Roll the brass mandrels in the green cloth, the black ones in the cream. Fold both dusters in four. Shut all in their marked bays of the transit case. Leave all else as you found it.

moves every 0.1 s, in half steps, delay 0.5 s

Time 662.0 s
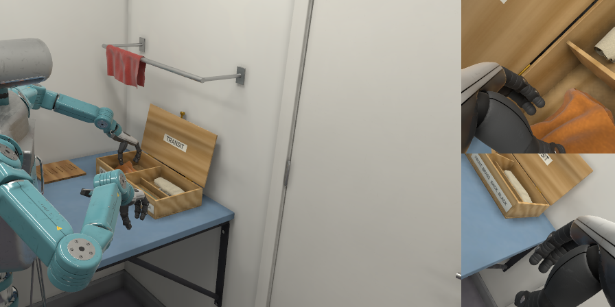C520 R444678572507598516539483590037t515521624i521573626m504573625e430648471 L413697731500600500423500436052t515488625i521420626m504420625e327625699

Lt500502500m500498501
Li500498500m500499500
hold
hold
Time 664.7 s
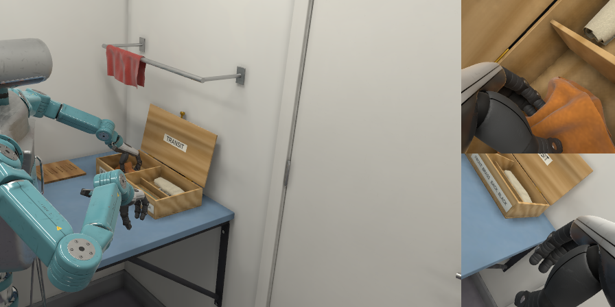C520 R444678572507598516539483590037t515521624i521573626m504573625e430648471 L414710731500600500423500436039t515480624i521426625m504426625e331633698

hold
hold
Lm500499500
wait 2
Lt500506500i500494500m501493500
Lt500513500i500487500m501486500
Lt500521499i500479499m501479499
Lt501527498i499474498m501474498
L500504500t501524497i499477497m500477498
Lt501518497i500491499m500483498
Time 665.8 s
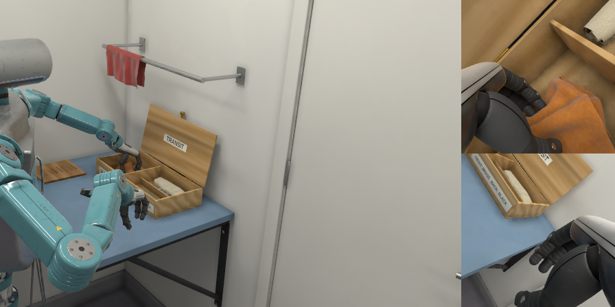C520 R444678572507598516539483590037t515521624i521573626m504573625e430648471 L414710731500600500423500436039t515480624i521426625m504426625e331633698

L500502500t500507499i501504501
Lt500490502i501509502m500503501
L500502500t500481504i500511503m499511503
L500504500t500490502i500504501m499509502
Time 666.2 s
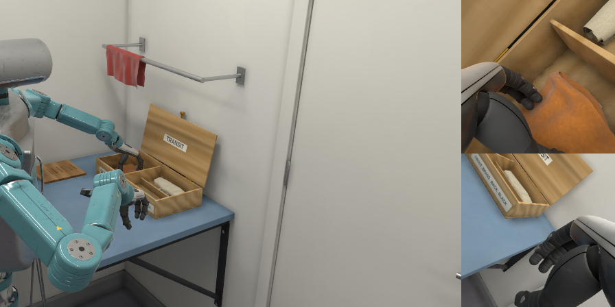C520 R444678572507598516539483590037t515521624i521573626m504573625e430648471 L414710731500600500423500436077t515499624i521406625m505407625e331633698

Lm500507501
Lt499500500i500501500m500501500
Lt500493501i500505501m500502501
Lt500487501i500508501m500504501
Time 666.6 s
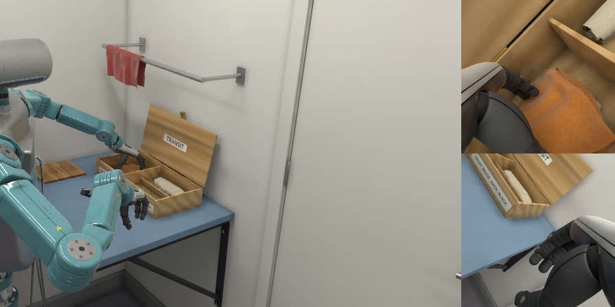C520 R444678572507598516539483590037t515521624i521573626m504573625e430648471 L414711731500600500423500436096t515513622i521399624m505391623e331633698

hold
Lm500504500
Lt500498500m500503500
Lt500502500i500502500
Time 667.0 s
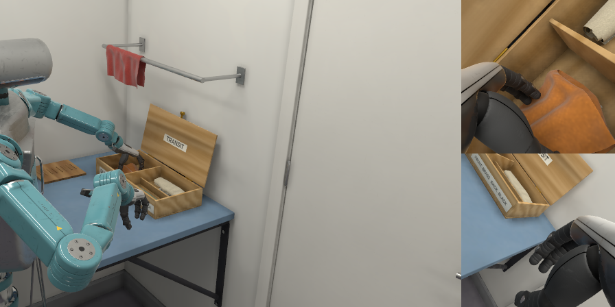C520 R444678572507598516539483590037t515521624i521573626m504573625e430648471 L414711731501600500423501436086t515502625i521403625m504399625e331633698

L498504499t500503499
Lt500504499i500501500
Lt500504499i500500499
hold
Li500501500m500502500
